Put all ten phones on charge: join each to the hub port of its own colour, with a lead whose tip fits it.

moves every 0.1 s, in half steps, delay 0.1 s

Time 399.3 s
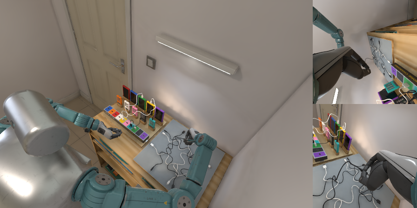C545 R565700383474596507518497598000t518537606i519554608m507545563e541673295 L467708395571548551441502581000t515460623i517449624m506456573e353687418

R490402490500472489500 L513514485504506490500t500498500i500502500m500500497
R490402490500472486500 L513514485506506492500t500501500i499500500m500500497
R489402491500472486500 L512514483506504492500m500500497
R487404493502472484500 L513514485504504490500t500502501i500496501m500500505
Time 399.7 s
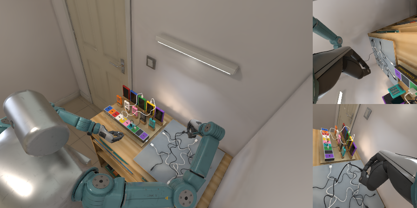C545 R563679381482598503497496600000t518537606i519554608m507545563e543666300 L470711392577541550445502583000t515461623i517448624m506456569e354692415

R487404493502472484500e501448530 L513516485504506490500t500501501
R489404491504474485500e501446533 L514514483506506492500
R487402493504474485500e495448535 L513514485506506492500i499499500
R485406493504474485500 L513516485506506492500
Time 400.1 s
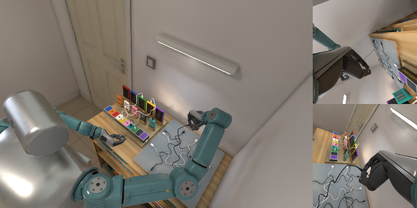C545 R561659379493600503476496597000t518537606i519554608m507545563e543656307 L473714388581534548448503585000t515462624i517444625m506456574e355698412

R483408494504476485500 L513514485506506492500
R477416494507476485500e491444517 L513514485506506492500
R470422495507478485500e493446504 L512514483504506490500
R462432495507478485500e492454497 L513514482504504490500
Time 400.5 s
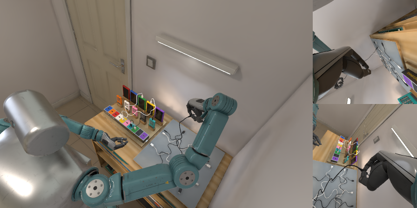C545 R557640378504600507458495591000t518537606i519554608m507545563e541644313 L476717385585526546452502588000t515462624i516444625m506456574e357702409

R455442499509478486500e493466496 L513514485506504492500
R449452499509480486500e496474490 L514516486506506492500
R442458501509480486500 L513514485506506492500
R435466499510480487500 L513514485506506492500
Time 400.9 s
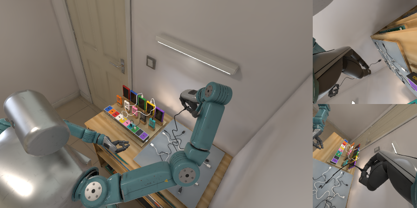C545 R546627378515598515443496582000t518537606i519554608m507545563e539635312 L479720381589518543456502590000t515462624i516444625m506456574e358707404

R431474500509480489500 L513514485504506493500
R431484500506482489500 L512514486503504492500
R431490500507484490500 L510514487504504493500
R431498500506486492500 L510510487504504493500
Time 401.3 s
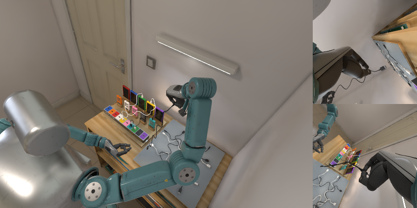C545 R533622378520595522433497574000t518537606i519554608m507545563e539635313 L482722378591512540459502591000t515462624i516444625m506456574e360710401

R433504503504486493500 L510508487504504493500
R436508503504488493500 L509510492503504494500
R441510502506490494500e501504499 L507508493501504496500
R449512502504490496500e501504499 L506508492503502497500
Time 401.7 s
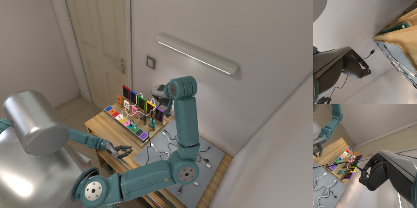C545 R519623379524593528426499568000t518537606i519554608m507545563e539636314 L484724376592507538462501593000t515462624i516444625m506456574e361712399

R456510501503492497500 L506506492503502497500
R463508502503494497500 L504504496501502496500
R470506501 L503504497
R479504501501496499500 L503502497501500499500
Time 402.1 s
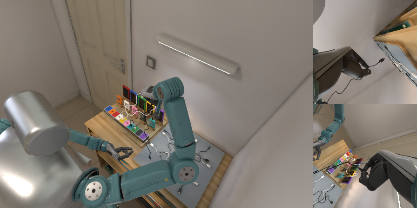C545 R509625379525591532423499564000t518537606i519554608m507545563e539637315 L485725374593504537463501593000t515462624i516444625m506456574e362714397

R487502501
hold
L500502500
R500500500
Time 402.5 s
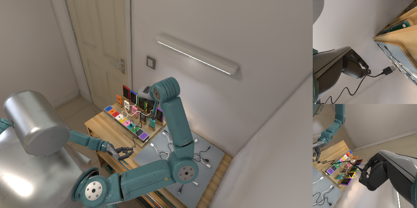C545 R508626379525591532422499563000t518537606i519554608m507545563e539637315 L485725374593503537463500593000t515462624i516444625m506456574e363714397

hold
hold
hold
hold
